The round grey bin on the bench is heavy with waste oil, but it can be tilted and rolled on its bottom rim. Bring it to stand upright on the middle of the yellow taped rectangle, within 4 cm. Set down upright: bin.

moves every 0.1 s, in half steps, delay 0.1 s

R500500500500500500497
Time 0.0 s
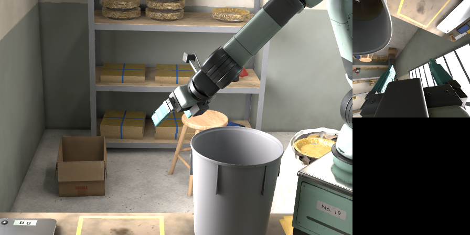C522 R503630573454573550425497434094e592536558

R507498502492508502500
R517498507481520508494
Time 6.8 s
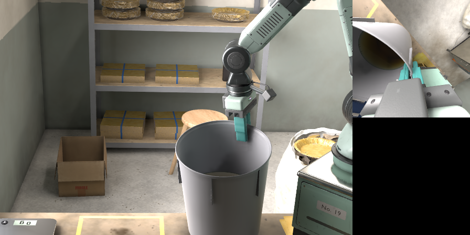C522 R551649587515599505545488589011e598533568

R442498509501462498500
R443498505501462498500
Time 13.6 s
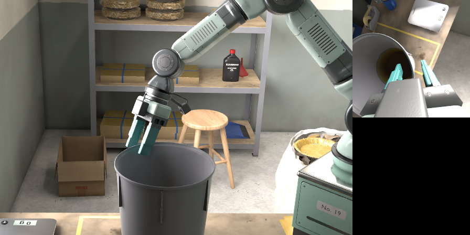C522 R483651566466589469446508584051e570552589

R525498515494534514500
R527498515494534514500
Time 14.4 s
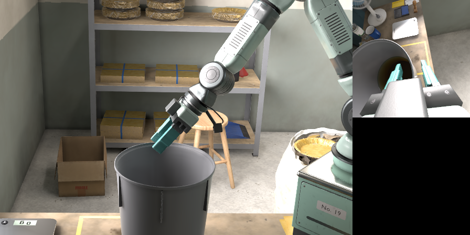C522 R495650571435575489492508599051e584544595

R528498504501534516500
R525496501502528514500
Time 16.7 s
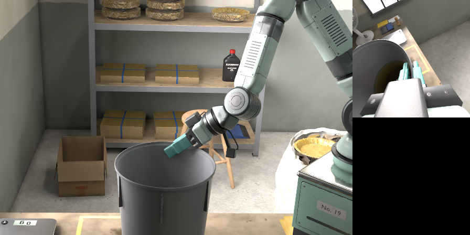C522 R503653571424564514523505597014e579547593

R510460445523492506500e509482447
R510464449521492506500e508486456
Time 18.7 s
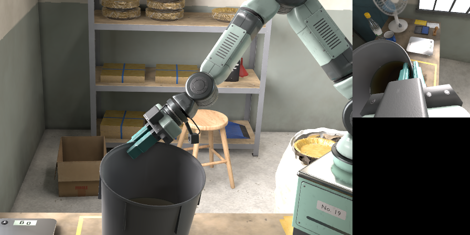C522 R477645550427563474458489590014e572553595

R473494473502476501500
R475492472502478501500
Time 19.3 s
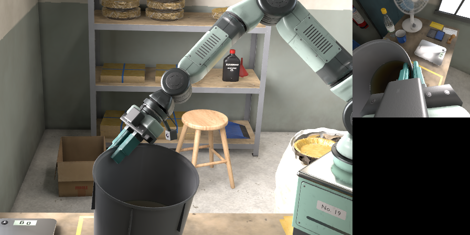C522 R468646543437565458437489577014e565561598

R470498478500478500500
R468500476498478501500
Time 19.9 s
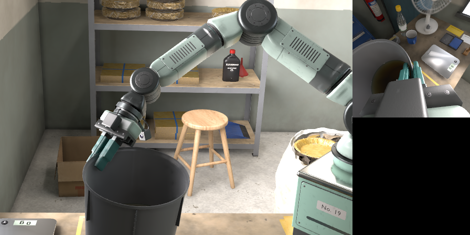C522 R458649536456567441418496556014e552577597

R471508500493492496500
R469514514489498493500
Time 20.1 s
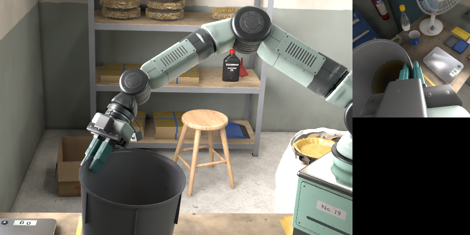C522 R455650535461567437414498552014e549582597

R472516519490502495500
R479508519493502496500
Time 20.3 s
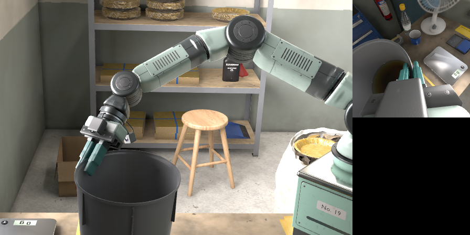C522 R453652536464567435414503551014e548586597

R483500513494502500500
R485500513496502501500
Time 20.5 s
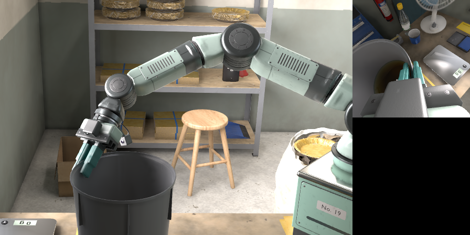C522 R451654538466566433414508551014e546590596

R487500512
R492504507499502502538
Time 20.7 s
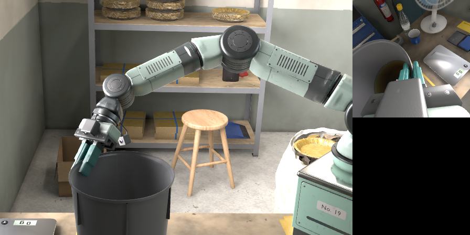C522 R450654539466565432415509551013e545591596

R492504507
hold
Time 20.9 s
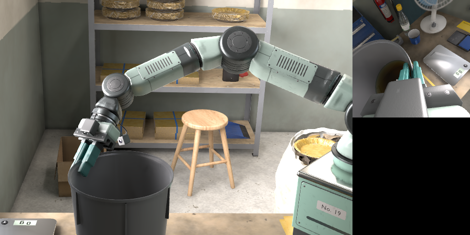C522 R450654539466565432415509552013e545591596

R495504504
hold
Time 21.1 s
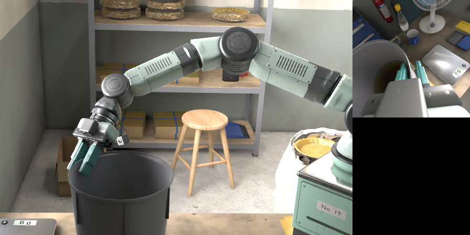C522 R449655540465565432415509552040e545592596

hold
hold
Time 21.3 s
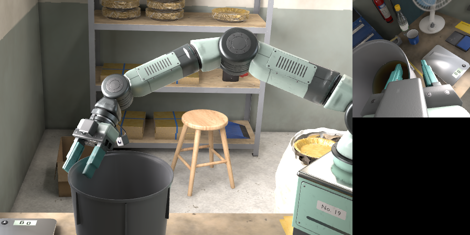C522 R448655540465565432415508552051e545592596

hold
R504480505501500502509
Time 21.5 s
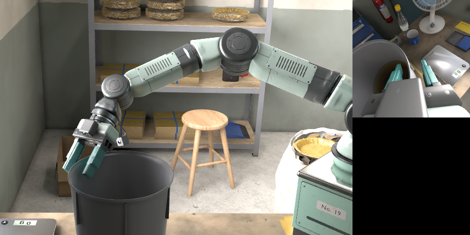C522 R448655540465565432415508552051e545592597

R508456512501500502520
R515434523
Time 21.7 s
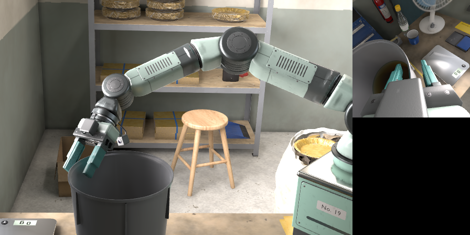C522 R449653540465565432415508552054e546591597

R524420532499500498515
R531416541
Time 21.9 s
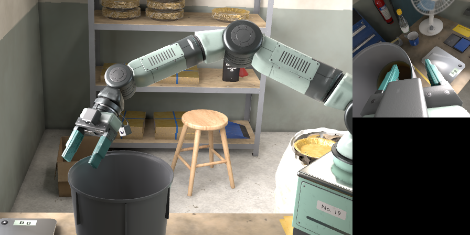C522 R450646543464565433415507552071e548586599

R535422546500500500510
R531442539
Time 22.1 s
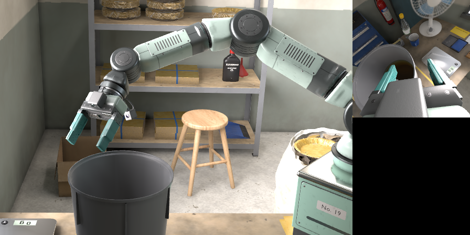C522 R454637547464565433415508552083e553579601

R524460530
R513482517
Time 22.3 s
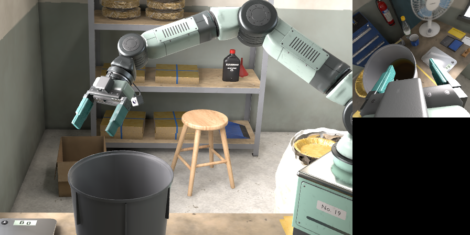C522 R458630551464565433415507553094e557574604

hold
R500500500
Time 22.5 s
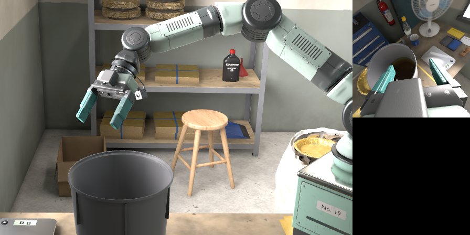C522 R459627554464565433415508552094e559572605

hold
hold
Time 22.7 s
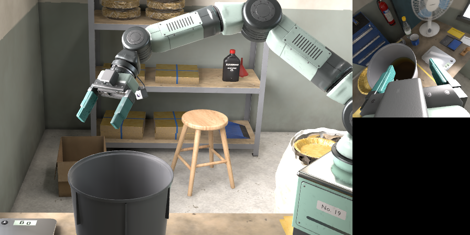C522 R459627554464565433415508552094e559572605

hold
hold
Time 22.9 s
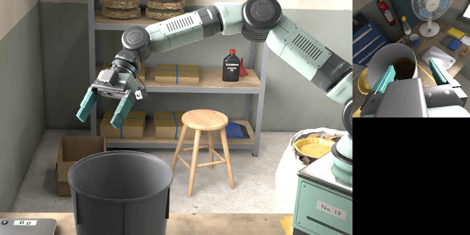C522 R459627554464565433415508552094e559572605

hold
hold
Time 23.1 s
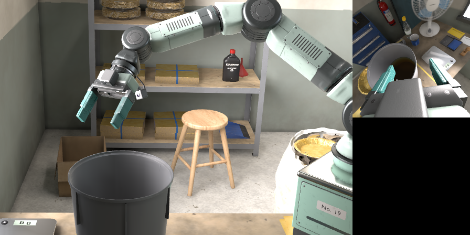C522 R459627554464565433415508552094e559572605

hold
hold
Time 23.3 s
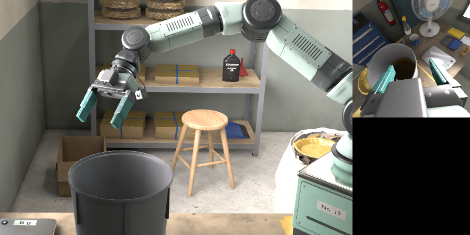C522 R459627554464565432415508552094e559572605

hold
hold
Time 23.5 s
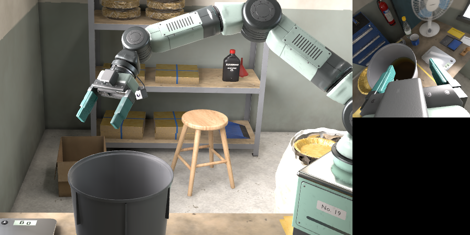C522 R459627554464565432415508552094e559572605

hold
hold
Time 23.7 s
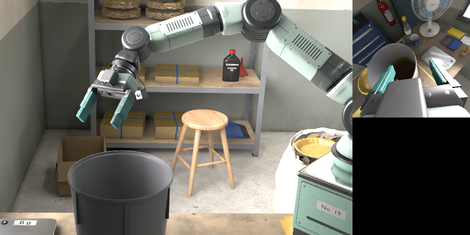C522 R459627554464565432415508552094e559572605

hold
hold
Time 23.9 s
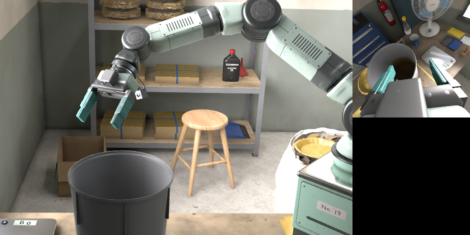C522 R459627554464565433415508552094e559572605

done
